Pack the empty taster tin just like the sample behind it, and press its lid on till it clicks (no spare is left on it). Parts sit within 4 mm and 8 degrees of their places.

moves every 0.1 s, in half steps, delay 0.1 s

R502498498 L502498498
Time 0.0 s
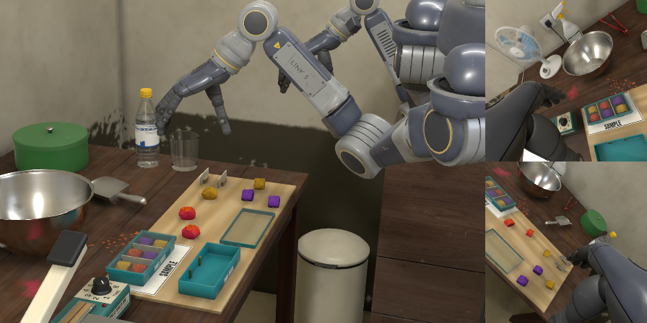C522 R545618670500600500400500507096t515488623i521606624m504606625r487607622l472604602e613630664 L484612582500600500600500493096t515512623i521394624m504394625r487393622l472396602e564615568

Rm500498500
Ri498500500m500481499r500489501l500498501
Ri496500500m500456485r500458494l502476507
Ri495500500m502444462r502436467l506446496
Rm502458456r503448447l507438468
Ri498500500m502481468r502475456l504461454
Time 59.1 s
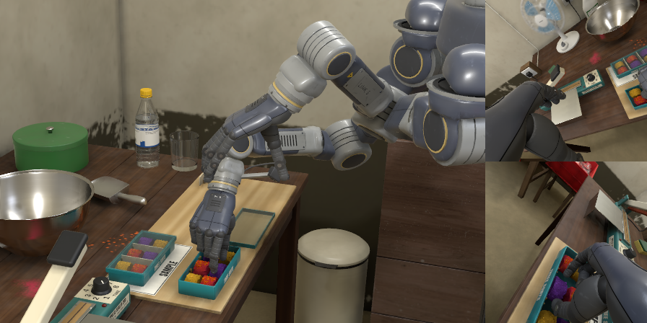C522 R496679579498600501470500405023t515520624i515573625m507543569r490541560l478540554e565642645 L508612528500600500600500493096t515512623i521394624m504394625r487393622l472396602e571601575

R502474561500520500500m499501504r500500504l500500503
R501482594500530500500m499500503r500500502l500500502e553506525
R501488611500538500500r500500502e560508521
R500492615500542500500m500500501r500500502e560510513
R499496613500544500500r500500502l501500501e555512506
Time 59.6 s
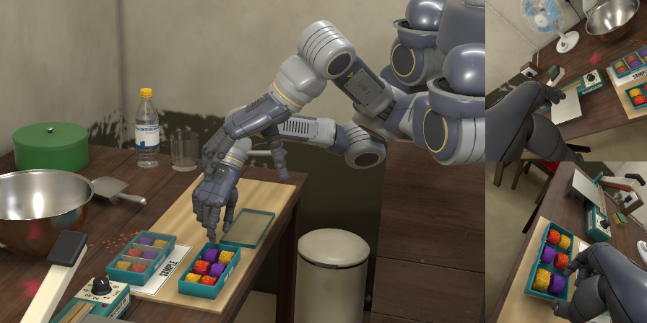C522 R496675604499600501443500418023t515520624i515574625m506543574r490541565l478540558e579644649 L508612528500600500600500493096t515512623i521394624m504394625r487393622l472396602e571601575

R499496613500544500500r500499501e546508504
R499496613500544500500e540504503
R500496615500544500500l500499501
R500498615502544500500
R499498613502544500500
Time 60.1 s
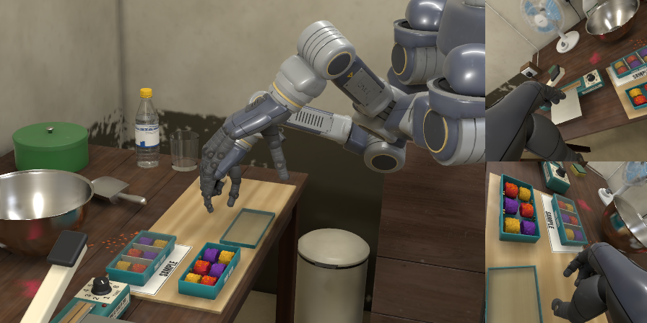C522 R496674636499600501414500448023t515520624i515574625m506543574r490540566l479539559e590646649 L508612528500600500600500493096t515512623i521394624m504394625r487393622l472396602e571601575

R497498613500544500500
R498500615500544500500e508490517
R500500615500544500500e506486519
R500500615500546500500e500488518
R499502613502546500500e496486517
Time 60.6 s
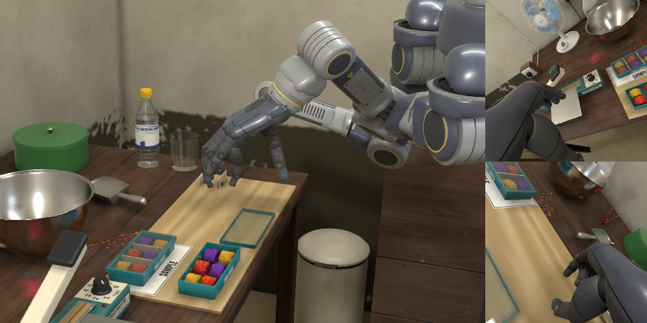C522 R495675669500600500401500489023t515520624i515574625m506543574r490540566l478539560e592643653 L508612528500600500600500493096t515512623i521394624m504394625r487393622l472396602e571601575

R500504609502544500500e492486518
R499504603500544500500e488484519
R500506588500538502500
R501506567502530502500
R501506541502518500500
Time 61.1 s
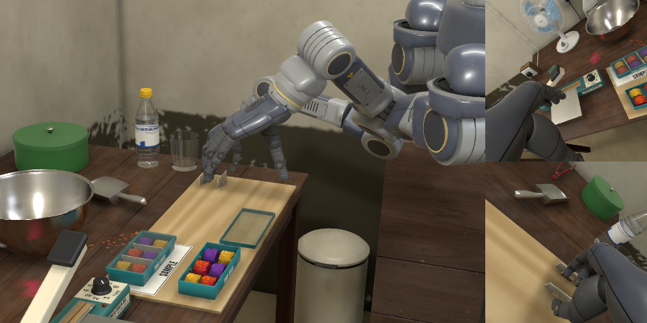C522 R495677695500600500403500526023t515520624i515574625m506543574r490540566l478539560e590640657 L508612528500600500600500493096t515512623i521394624m504394625r487393622l472396602e571601575

R501502514502508500500
hold
hold
hold
R502510498t500508500i500492500
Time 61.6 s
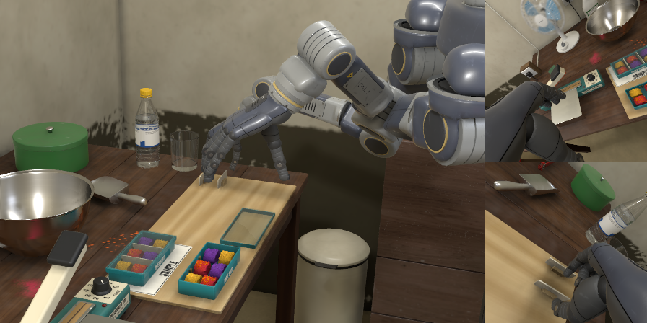C522 R495677697500600500404500530023t515520624i515574625m506543574r490540566l478539560e589640658 L508612528500600500600500493096t515512623i521394624m504394625r487393622l472396602e571601575

R502522498t500502500i500498500
R502526498t501506499i501494499m500500499r500500499l500500499
R502522498t500503500i500495500m500501500r500501500l501500500
R502514498i500497500
R502508498i500498501m500500501r500500501l500500501
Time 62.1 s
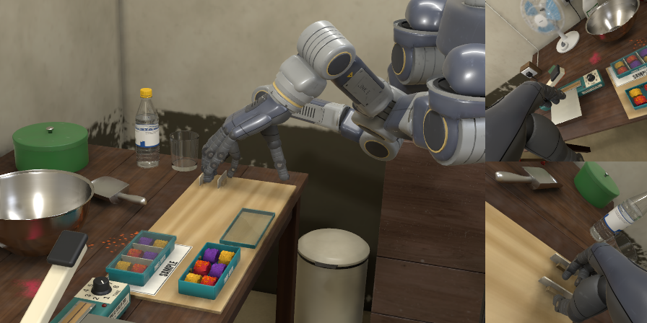C522 R495684697500600500404500530013t515527624i515566625m506544574r490540566l479539559e589641656 L508612528500600500600500493096t515512623i521394624m504394625r487393622l472396602e571601575

Rt500503500i500497500
Rt500499500i500499500
Rt500505499i500495499m500500499r500500499l500500499
Rt500502500i500498500m500501500r500500499l501500500
Ri500497500m500501500
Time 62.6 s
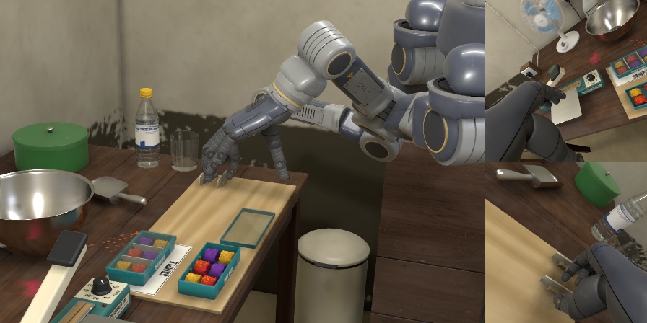C522 R495684697500600500404500530008t515530624i516563625m506543574r490540566l478539559e589641656 L508612528500600500600500493096t515512623i521394624m504394625r487393622l472396602e571601575

Rt501505499i501494499m500500498r500500498l500501498
Rt500503500i500496500m500499500r500500501l500501500
Ri500496500r500500501l500500501
Rt500501501i500498501m500500502l500499501
Rt499502501i500496501
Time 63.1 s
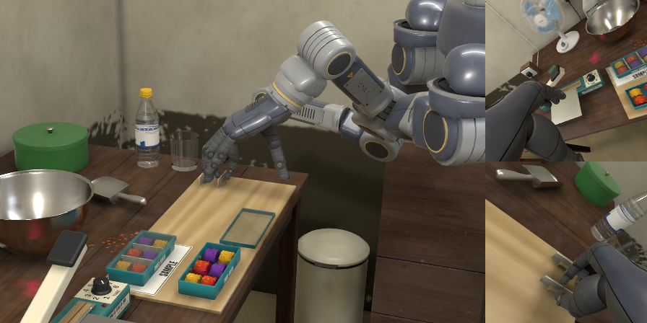C522 R495684697500600500404500530002t515534624i516558625m506543574r490540566l479539560e589641656 L508612528500600500600500493096t515512623i521394624m504394625r487393622l472396602e571601575

Rt500503500i501496500
Rt500505500i501494499
Rt500505500
R502496498t500504500i500497500
R502490498t500501499
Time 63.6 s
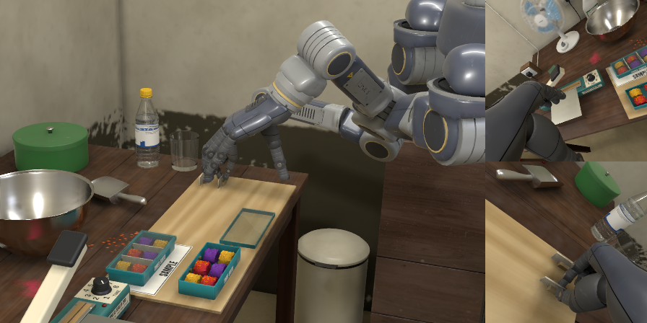C522 R495684697500600500404500530000t515538625i517553626m506544575r490540566l478539559e589641656 L508612528500600500600500493096t515512623i521394624m504394625r487393622l472396602e571601575

R502482498t501505498i501494498m500500498r500500498l501501499
R502470500t501509496i502490495m500500497r500500497l501501497
R504464489500496500500i502491496m500500497
R501464451498486500500t501510497i502491496m500500497r500500497l501500497e510500500
R500470410498476502500m500500497r500500497l500500498e514510489
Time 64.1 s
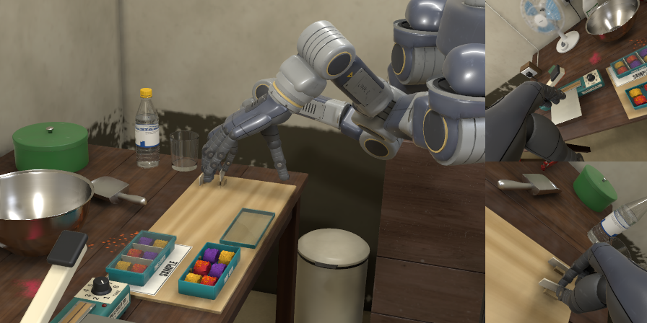C522 R495677693500600500403500525000t515539623i517552625m506544571r490540563l479540557e590641657 L508612528500600500600500493096t515512623i521394624m504394625r487393622l472396602e571601575

R499476387498466502500i501490497m500500497l500500498e512516481
R499482379498460502500m500500497r500500497l500500498e508516480
R498488377498458502500e504514481
R497490378498458502500i501490496m500500497r500501497l500501498e498512482
R497492378497458503500e493510485
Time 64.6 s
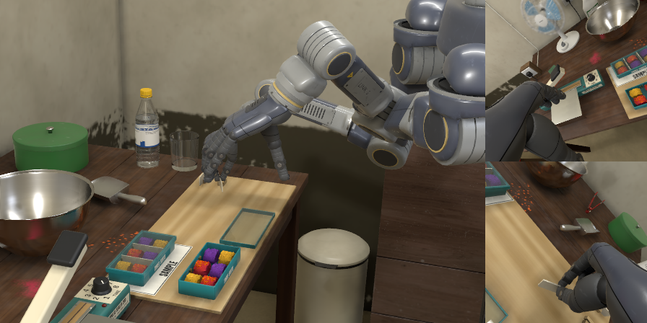C522 R493672661497600499401497489000t515539624i517551625m506544567r490540559l479540554e592645651 L508612528500600500600500493096t515512623i521394624m504394625r487393622l472396602e571601575

R498494377496458501500m500500497r500501498l500501498e489508488
R498496377498458502500e486506491
R498496377498458502500m500501498r499501499l500501499
R498496377497458503500
R497496378497458503500
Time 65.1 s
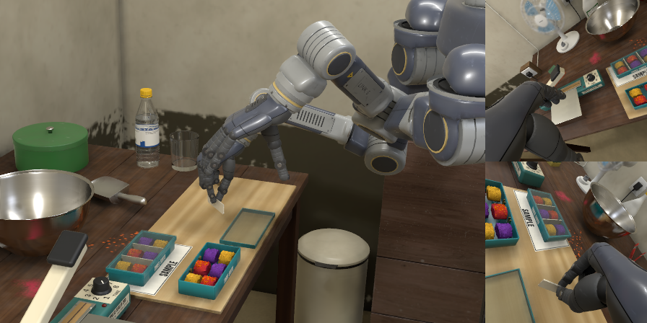C522 R492671627496600496413495451000t515539624i517551625m506545564r490541557l478541552e588647648 L508612528500600500600500493096t515512623i521394624m504394625r487393622l472396602e571601575

R497498378498458502500m500501499r500501499l500500499e461492501
R497500378498458502500e453488503
R498502377497458503500e446488498
R499504379497458503500e441488493
R498504384499458504500e436484490
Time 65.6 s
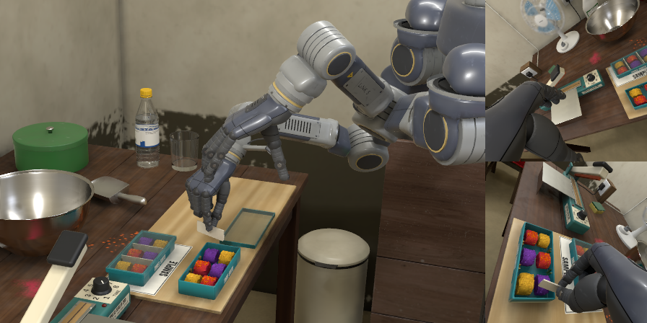C522 R491672593497600493440492420000t515539624i517551625m506546563r490542556l478541551e574644647 L508612528500600500600500493096t515512623i521394624m504394625r487393622l472396602e571601575

R498506394499460504500
R499508416497468503500
R499506443497478503500
R502502471498490502500
R502500491
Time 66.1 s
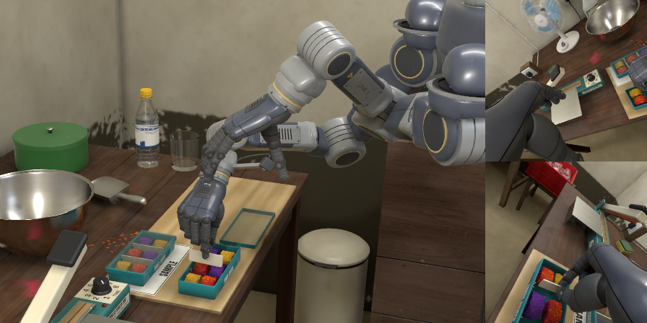C522 R490674574497600491463490408000t515539624i517551625m506546563r490542556l478541551e562641644 L508612528500600500600500493096t515512623i521394624m504394625r487393622l472396602e571601575

R502498498500500500500
hold
R502500500
R502502500
R502508500497504495500
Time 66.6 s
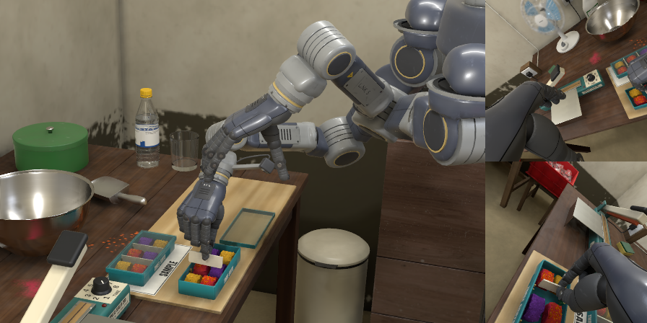C522 R490674574497600491463490408000t515539624i517551625m506546563r490542556l478541551e562641643 L508612528500600500600500493096t515512623i521394624m504394625r487393622l472396602e571601575

R500514500494508491500
R500516500496506493500
R502516498
R502518498500502500500
R502518500
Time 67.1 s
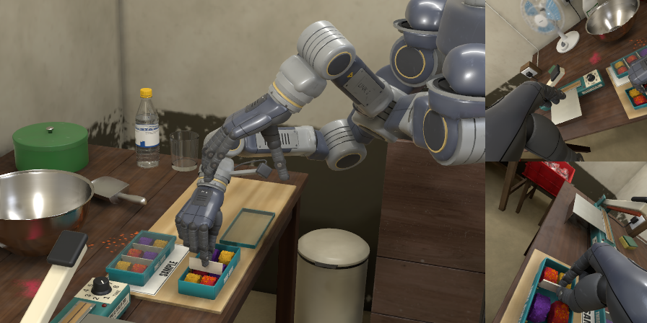C522 R490679574501599488458490410000t515539624i517551625m506546563r490542556l478541551e563643642 L508612528500600500600500493096t515512623i521394624m504394625r487393622l472396602e571601575

R502512500
R502508500
hold
hold
Rt502508497r500501500
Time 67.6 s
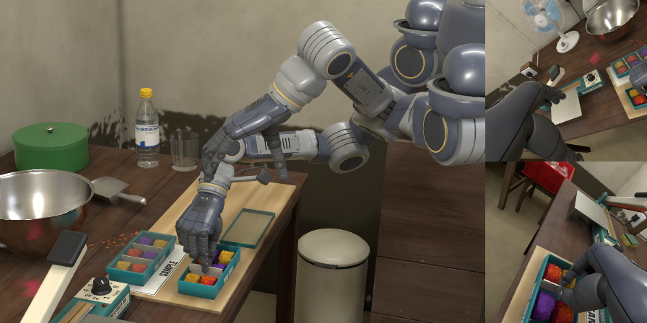C522 R490681574501599488458489410000t515539624i517551625m506546563r490542556l478541551e564643642 L508612528500600500600500493096t515512623i521394624m504394625r487393622l472396602e571601575

Rt501504499i501495499
Rt500499500i500501500r500499500
R502496498t500498500i500502500r500499500
Rt500497500i499503500
Rt500497500i498508501
Rt500496500i498510500m500499503r500499502l501499502
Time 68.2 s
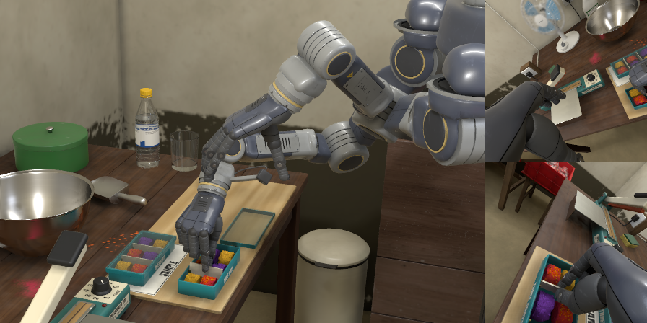C522 R490681574501599488458489410000t515535624i517551625m506546563r490542556l478541551e564643642 L508612528500600500600500493096t515512623i521394624m504394625r487393622l472396602e571601575

Ri499511500m500498507r500499504l501498505
Rt500499500i499506499m500498507l500499504
Ri500503500m500500503r500499506l500499503
Rm500499504l500500502
R502492498r500500504
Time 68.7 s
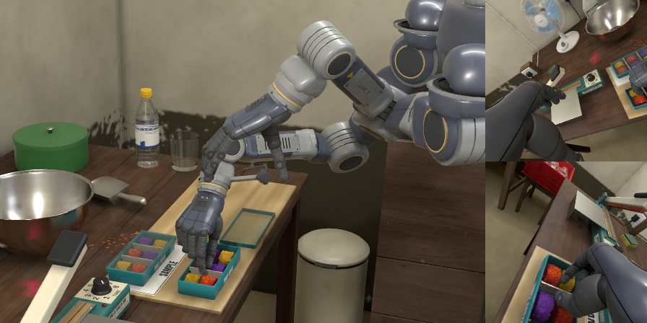C522 R490681574501599488458489410005t515533624i516561626m506544569r490540562l478540555e564643642 L508612528500600500600500493096t515512623i521394624m504394625r487393622l472396602e571601575

R502478498r500500502l501500502
R502462500m500500502r500500502e489486513
R502452500m500501502l500500502
R500458529500506500500l500500502
R498472572502518500500
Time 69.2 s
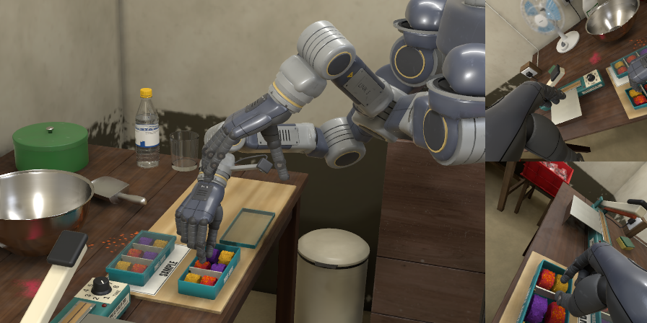C522 R490672574501599488458489410004t515533624i516561626m506543574r490540566l479539558e563641645 L508612528500600500600500493096t515512623i521394624m504394625r487393622l472396602e571601575

R496484606502530498500
R494490618502536498500e551506527
R495494622503540497500e549504526
R495496622505540497500e543502519
R495498622503540497500e538502514
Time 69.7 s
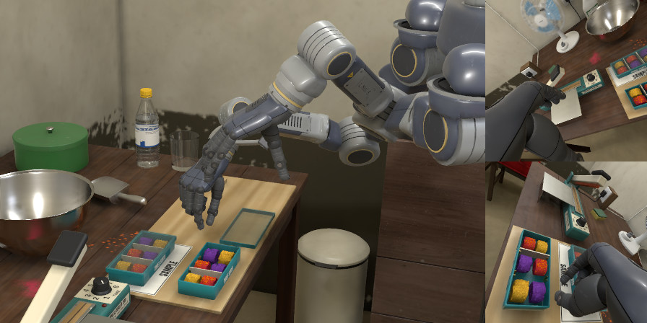C522 R488669605499599490431492428004t515533624i516561626m506544574r490540566l479539559e577643651 L508612528500600500600500493096t515512623i521394624m504394625r487393622l472396602e571601575

R493498623503540497500e532498513
R493500623505540497500e526496515
R493500623505540497500e520494516
R493502621504540499500e516492515
R493502621504542499500e512488516
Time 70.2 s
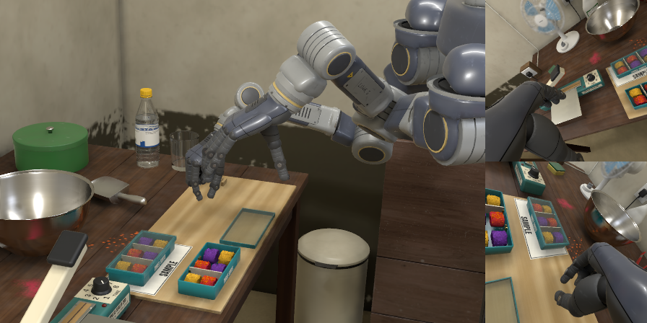C522 R486670640499600493409496459004t515533624i516561626m506544574r490540566l479539559e584642654 L508612528500600500600500493096t515512623i521394624m504394625r487393622l472396602e571601575

R495504622503542497500
R495506622505540497500
R493508621506540499500
R493510621504540499500e490480521
R494512618504540499500e487476524
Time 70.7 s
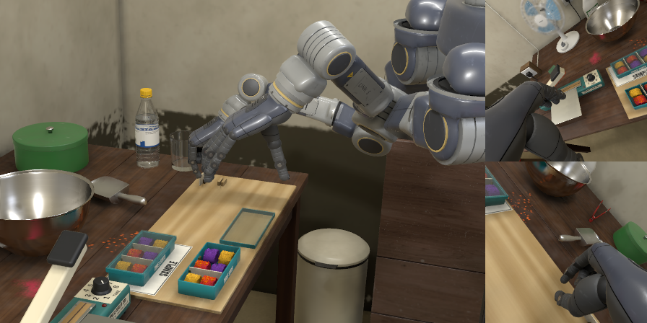C522 R484672674499600497400499497004t515533624i516561626m506544574r490540566l479539559e583637659 L508612528500600500600500493096t515512623i521394624m504394625r487393622l472396602e571601575

R495516612506542499500e482478519
R494518592506536499500
R497520566504526499500
R499514539502516500500
hold
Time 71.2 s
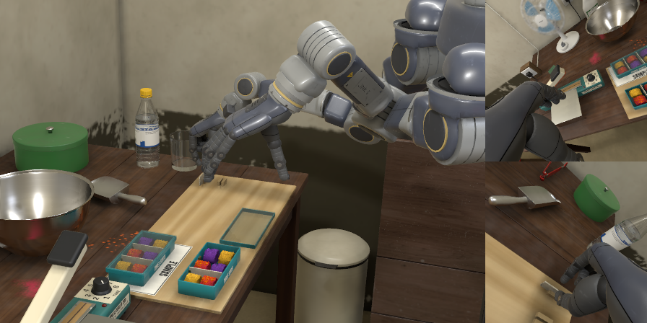C522 R483677700500600499404500528004t515533624i516561626m506544574r490540566l479539559e579633662 L508612528500600500600500493096t515512623i521394624m504394625r487393622l472396602e571601575

R502498500
hold
R502498498
R502506498t500498500i499502500
R502516498502500500500
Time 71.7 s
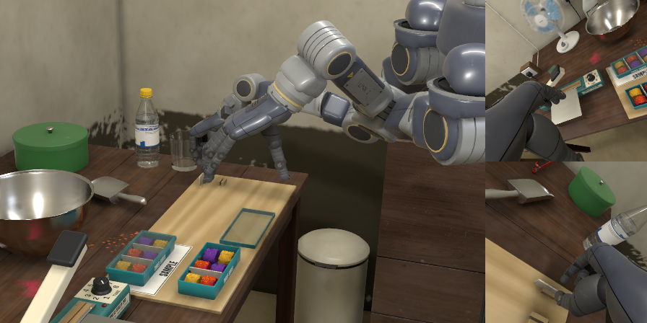C522 R483678701500600500404500529005t515533624i516561626m506544574r490540566l479539559e579633662 L508612528500600500600500493096t515512623i521394624m504394625r487393622l472396602e571601575

R501522496
R501524496
R502520498
R502510500
R502504500
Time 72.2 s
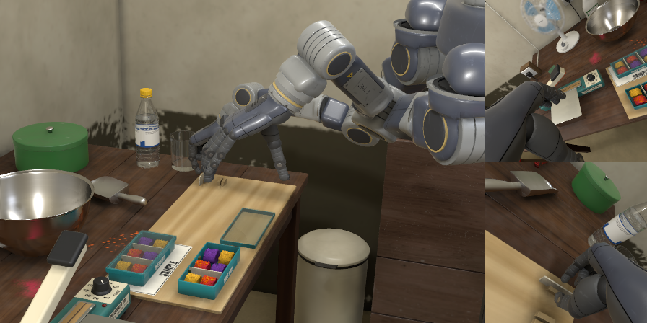C522 R483684701500600500404500529007t514531624i515562626m506544574r490540566l479539559e578634661 L508612528500600500600500493096t515512623i521394624m504394625r487393622l472396602e571601575

hold
hold
Rt500501500i500498500
Rt501506500i501494500
Ri501493500
Ri501493500
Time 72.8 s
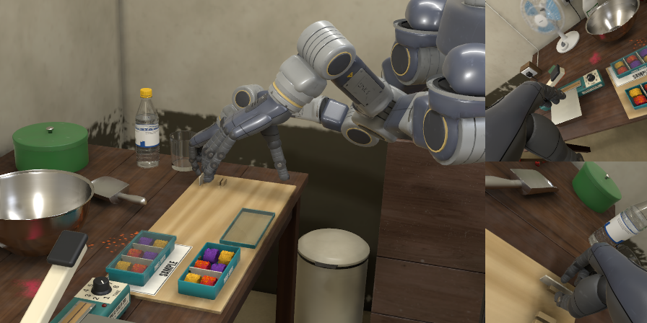C522 R483684701500600500404500529003t515534624i516559626m506544574r490540566l479539559e578634661 L508612528500600500600500493096t515512623i521394624m504394625r487393622l472396602e571601575

Rt500505500i501493500
Rt500504500
Rt500504500
R502492498t500502499i500496499
R502486498t500507498i501493498m500500498r500500499
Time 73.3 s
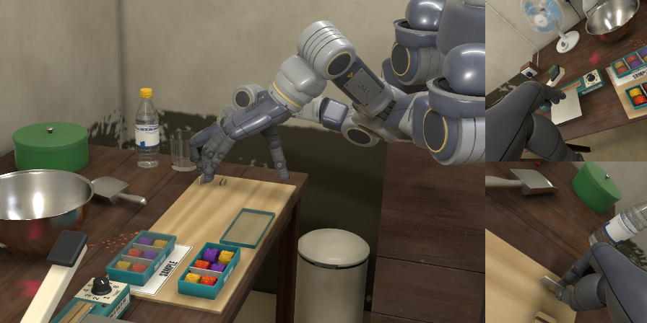C522 R483684701500600500404500529000t515538625i517552626m506544574r490540566l479539559e578634661 L508612528500600500600500493096t515512623i521394624m504394625r487393622l472396602e571601575

R502476498t501511496i502489496m500500497r500500497l500500497
R503466497m500500497l501500497
R505462470500492500500t501511496i502489496m500500497r500500497
R510466426498480502500m500500497r500500497l501501498e523512495
R512474393498468502500m500500497l500500498e530522487
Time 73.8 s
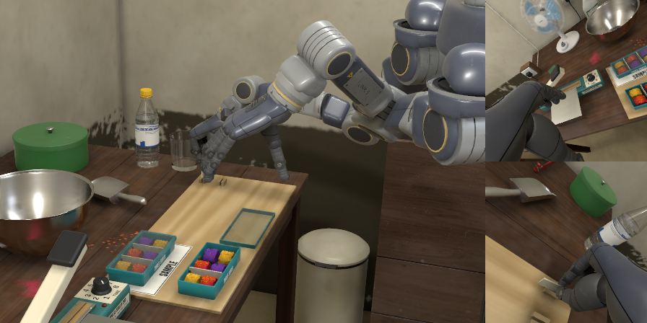C522 R483677696500600500403500525000t515540624i517552626m506544571r490540562l479539556e581635661 L508612528500600500600500493096t515512623i521394624m504394625r487393622l472396602e571601575

R515480378498458502500i501488496m500500497r500500497l500500498e525524482
R516484371498452502500m500500497r500500497l500500498e518522479
R516488371497452503500e514520480
R514492372496452501500i502490497m500500497r500501498l500501498
R514494372496450501500
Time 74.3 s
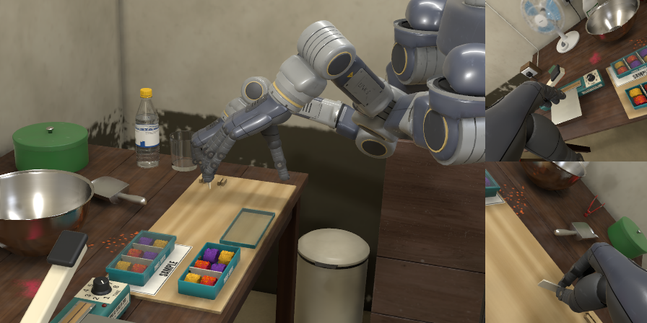C522 R487672663497600498401497485000t515538624i517550625m507544566r490540559l479540553e587641655 L508612528500600500600500493096t515512623i521394624m504394625r487393622l472396602e571601575

R515496369497450503500
R516496371498452502500t502511496m500501498r499501499l500501499e494508485
R514498372498452502500e488504491
R514500374497452503500e480502492
R514500374497452503500t502510497r500501499e473502492
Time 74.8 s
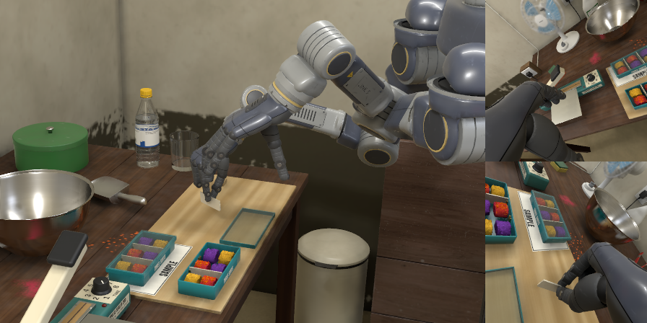C522 R490672628496600495419494442000t515540624i518551626m507545563r490541557l478542551e584644651 L508612528500600500600500493096t515512623i521394624m504394625r487393622l472396602e571601575

R514500374497452503500e465500492
R515504376497452503500e459496491
R514506382498454502500e453492490
R512508399498460502500e454492488
R509508424498470502500e464494488
